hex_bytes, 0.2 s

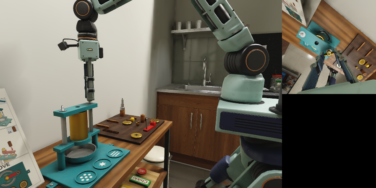R -187 105 615, 0 100 0, -41 0 91, 37. Base. Camera 339, 0 17 99, 100 -1 0

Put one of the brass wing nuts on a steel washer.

801802831800800800CD0800800800
